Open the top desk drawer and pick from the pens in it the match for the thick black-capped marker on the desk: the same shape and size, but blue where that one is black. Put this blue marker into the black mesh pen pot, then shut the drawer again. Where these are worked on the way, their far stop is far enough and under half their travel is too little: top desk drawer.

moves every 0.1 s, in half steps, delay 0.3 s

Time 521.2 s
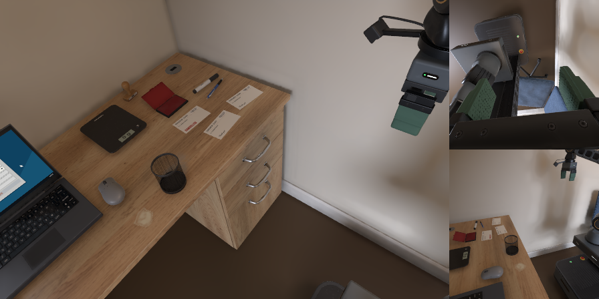C549 R568590340500600499563501578094e559574263

hold
R497508505500502502500
R492520515499506506500
R485540529499514512500
R475562543498520518500
R469576554497524522500
R465584560498528524500
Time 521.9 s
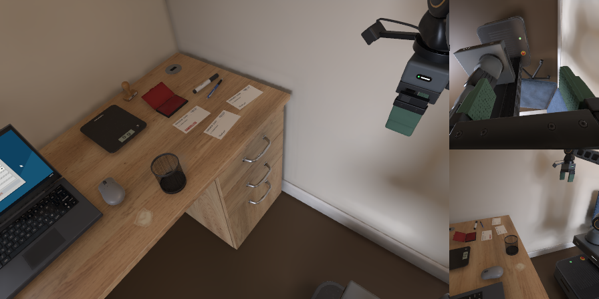C549 R566593342497600499566503575094e559574264

R464586557498528526500
R464584557498528526460
R463584559498528524460
R463584559498530524460
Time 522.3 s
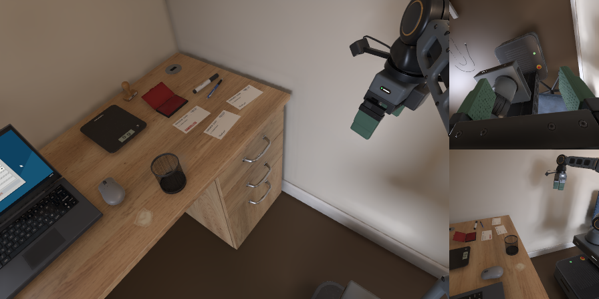C549 R559611354480598499577517561094e560575270

R463582559498530524500
R464582557498528524460
R462582555498528524463
R464584557498530524500
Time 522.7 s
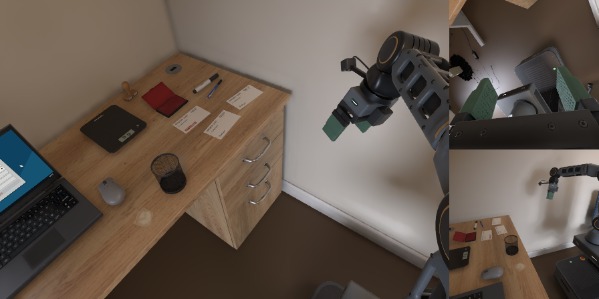C549 R551629367462592503584533542083e561576279

R464582557498530524500
R462582557499530522500
R462580555499532522500
R462582555497532522500
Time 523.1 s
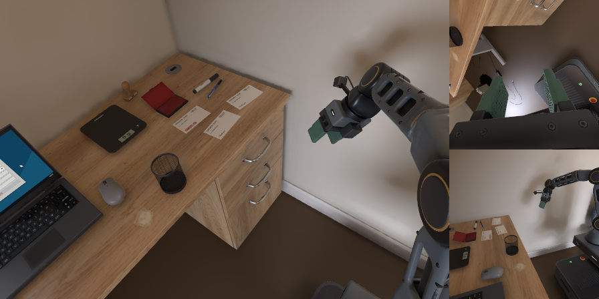C549 R543648379447584511584550522050e562579291

R462580555497530522500
R462580557497532522500
R462578555497532520500
R462578555497532520500
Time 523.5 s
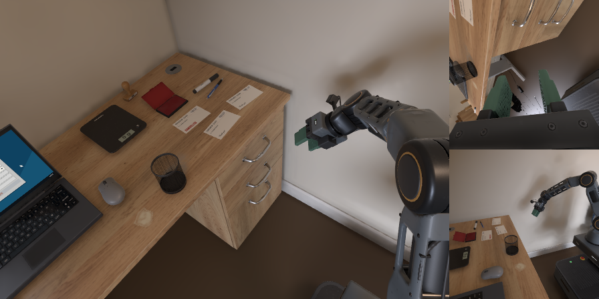C549 R534666391438575522577563501042e562585305

R461576552497532520500
R461572550497532520500
R462566548498530518500
R465560545498528516500
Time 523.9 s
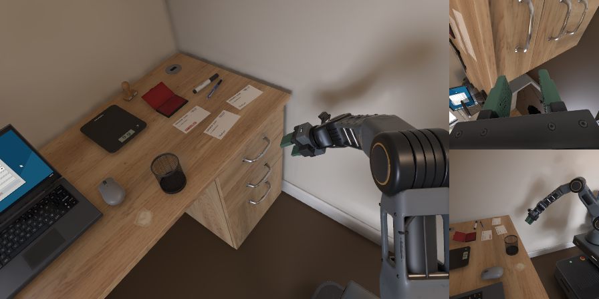C549 R526684403434566535565574481042e560595318

R469548536499522512500
R480530524498516508500
R489514514
R495504505501502502500
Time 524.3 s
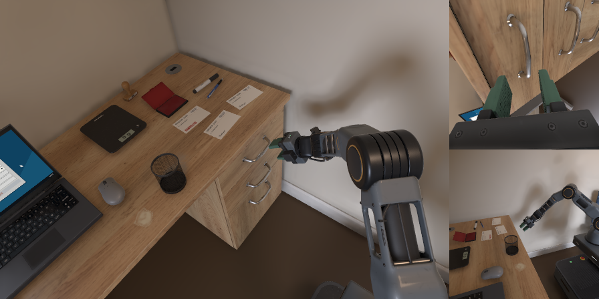C549 R518698413435559548549581466042e555607329

hold
hold
R500500502500500500488
R495504505
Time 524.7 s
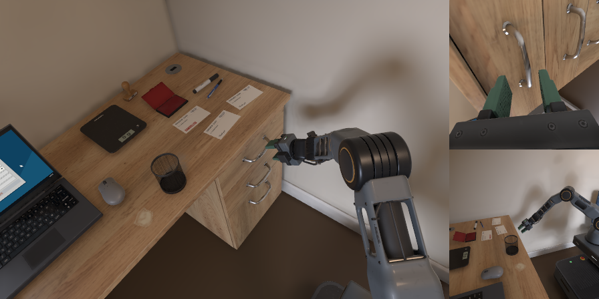C549 R516702415436557551544582464042e553611331

R488512507
R476524513
R467530519
R466534521
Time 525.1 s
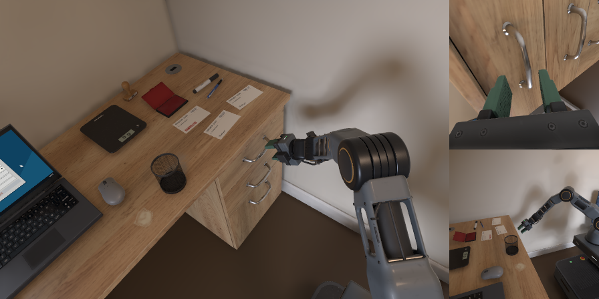C549 R515702416436557551544582464040e553612332

R471530520
R478522515
R485512511
R493506504
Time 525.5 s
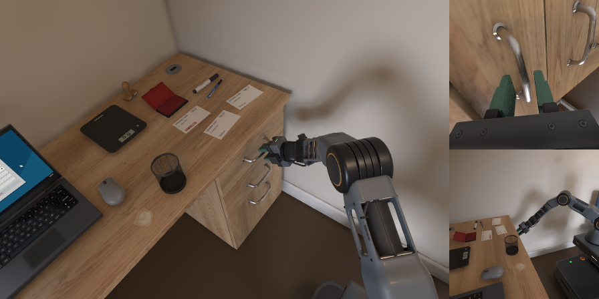C549 R508709420436557551545582464030e550619335

hold
hold
R500498500500500500470
hold
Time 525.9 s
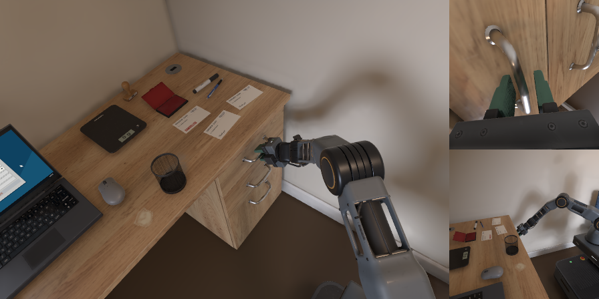C549 R505712422436557551545582464030e548623337

hold
hold
hold
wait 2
R500500500502500499500
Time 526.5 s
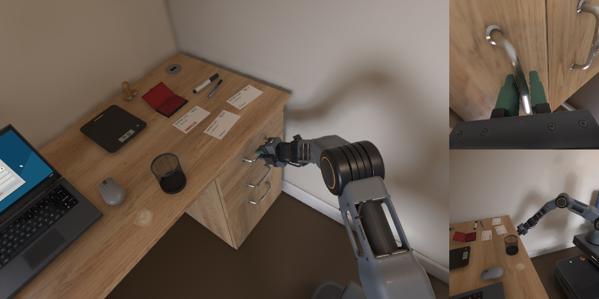C549 R506712422436557551544582464014e548623337

hold
hold
R510500492
R525500479
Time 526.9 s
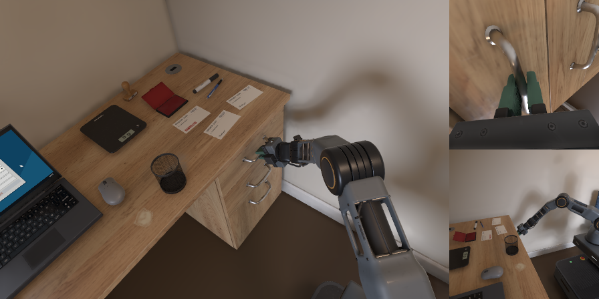C549 R506712422436557552544582463012e548623337

R551500457
R574500439
R585502430
R587502428
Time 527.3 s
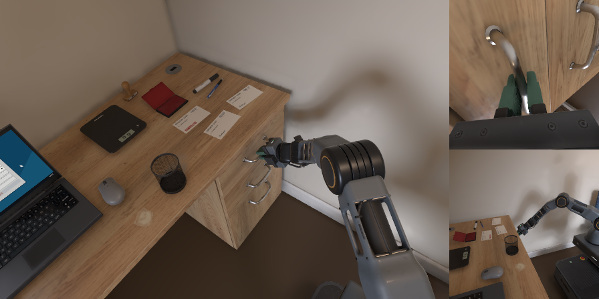C549 R507712421436557552543582463012e548622336

R587502428
R587502428
R587502428
R587502428
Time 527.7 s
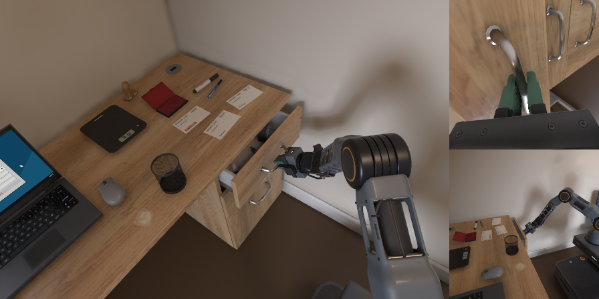C549 R523711408436556553543583464012e557613333

R587502428
R587504426
R587504426
R587504428
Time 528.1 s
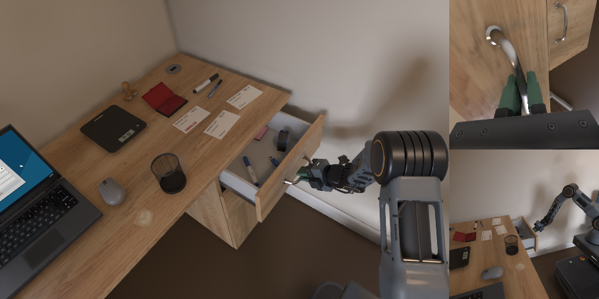C549 R540711394436556553543583464012e568607329

R584504432499498496500
R577504436
R559504450
R539504466501498496530
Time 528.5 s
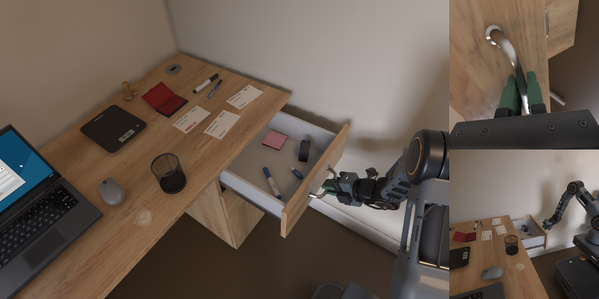C549 R558711379436556552543583464012e580604323

R521504482
hold
hold
hold
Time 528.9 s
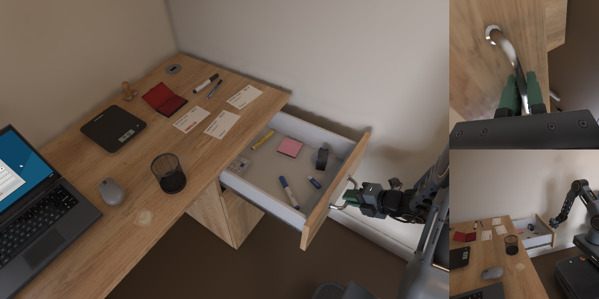C549 R570711370436556552543583463012e588603318

hold
hold
R500500500
R498500500
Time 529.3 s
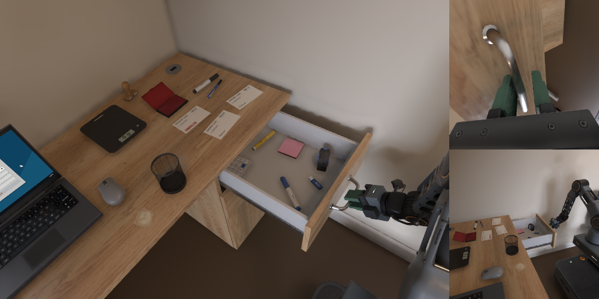C549 R571712368436557552544582464029e589603318

hold
R500500500
hold
hold
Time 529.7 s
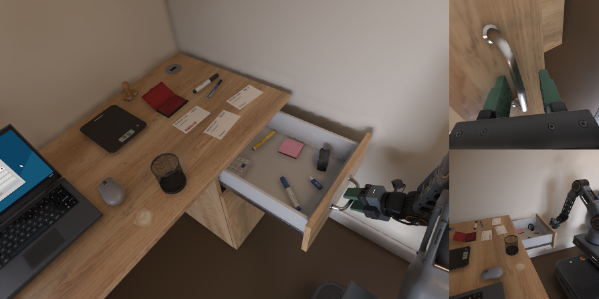C549 R571712368436557552545582464042e589603318

R512488491
R523474481498500500500
R522454476495498495500
R516440477490496489500
R497426485489492485500
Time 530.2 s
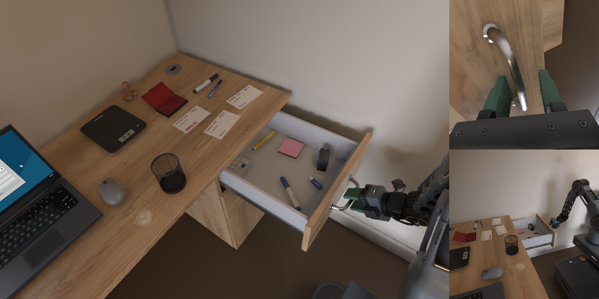C549 R572711368436557552544582464042e590602317

R480422497487492485500
R464426504487492485500
R457432508490492483500
R450442513490492483500
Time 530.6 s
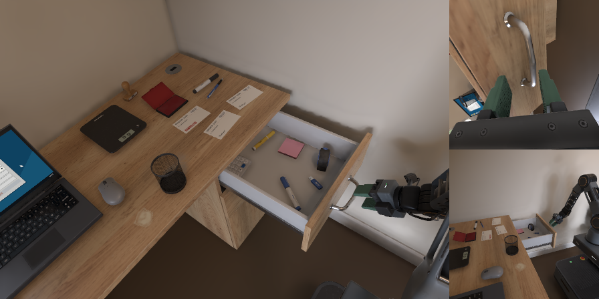C549 R575698363439564546551576461042e585591306

R445452516489492485500
R441460517489492485500
R436468518489492485500
R431478521491492486500
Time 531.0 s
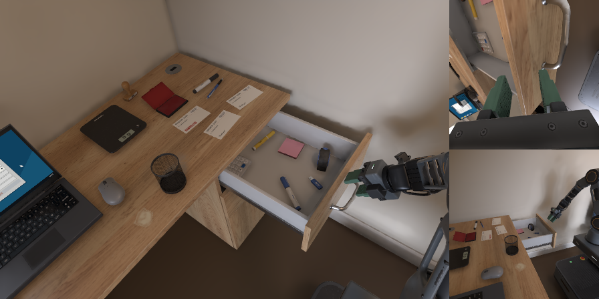C549 R566683365446576536563565458042e572581295

R427488520491494486500
R426496519489494485500
R426500519490492483500
R424504519490492483500
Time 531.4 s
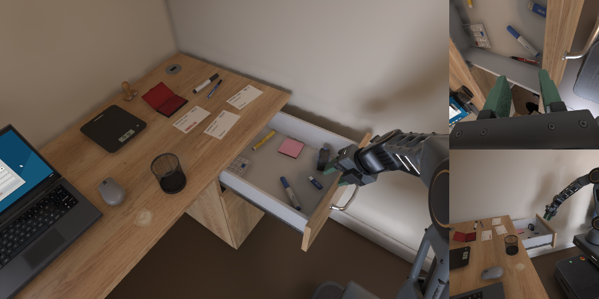C549 R552676369454584527573553457042e564579291

R422504516490492483500
R422506516492494484500
R425506513491494486500
R442504509493494488500
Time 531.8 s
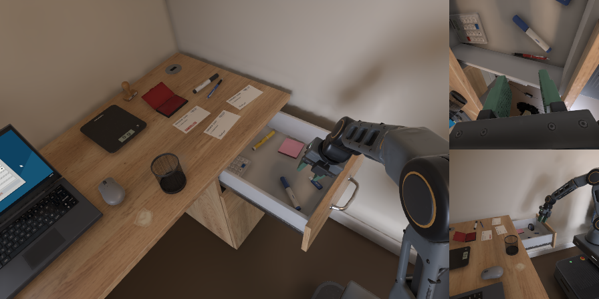C549 R535676373464592517582540458042e558580295

R464502506496496493500
R483500504
R496500501500500500500
hold
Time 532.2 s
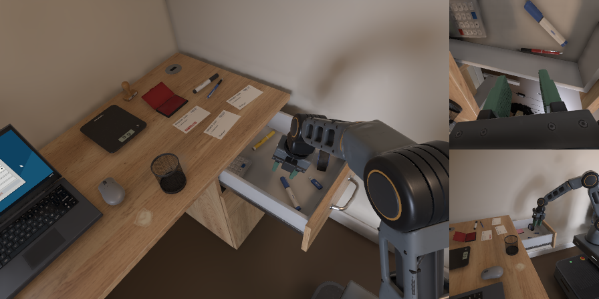C549 R520677376475596509588527460042e550584301

hold
R501504504499496498500
R502510509497492497500
R505520514493484494500
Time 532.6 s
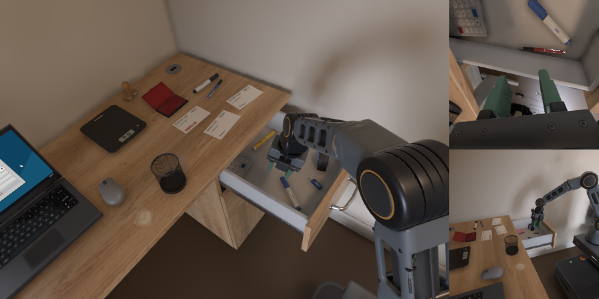C549 R517677376476597508588525460042e549584302

R508528518490476491500
R509534525488472491500
R509534525488472491500
R510536525488470491500
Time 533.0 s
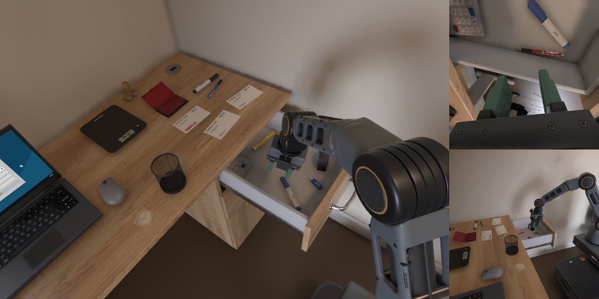C549 R518679378477597506590523464042e548587306

R510536525488470491500
R511536523488470489500
R511536523488470489500
R509536523488470491500
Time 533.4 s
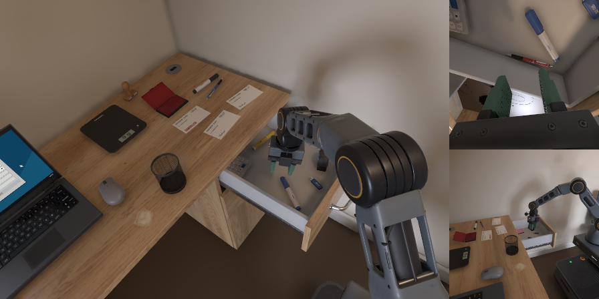C549 R520687383486599490598513486042e546595317

R509534523488472491500
R508532518488472491500
R509530514490474491500
R506522510493482494500
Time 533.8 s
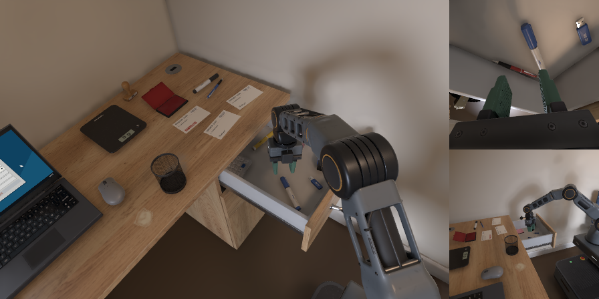C549 R523695389497598479600505508042e543607327

R503514507495490497500
R501506502499494498500
hold
hold
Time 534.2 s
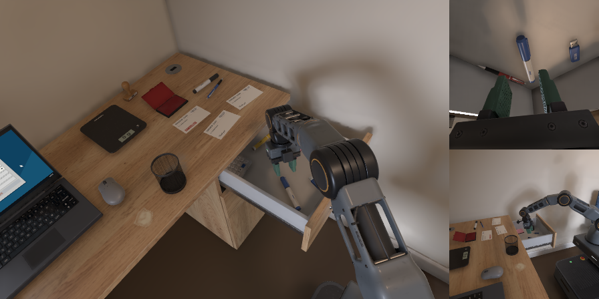C549 R524701392507595471596501526042e541617333

hold
R500512502500500500494
R500524502
R500544502
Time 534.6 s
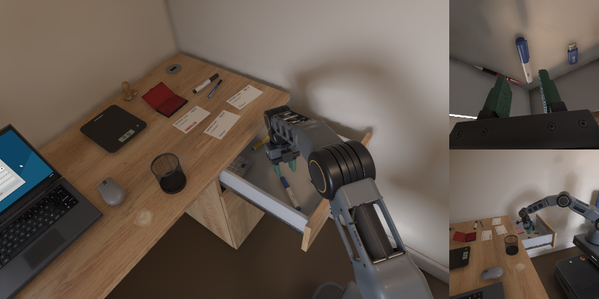C549 R524702392509595471596500529042e541618333

R500556502
R500558502
R500550500
R500536500
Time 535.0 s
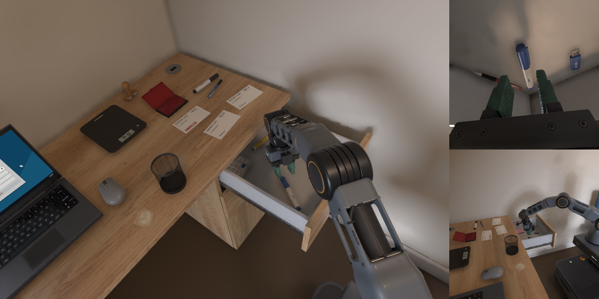C549 R524708393509595471596500529036e540621335

R500520500
R500508500
hold
hold
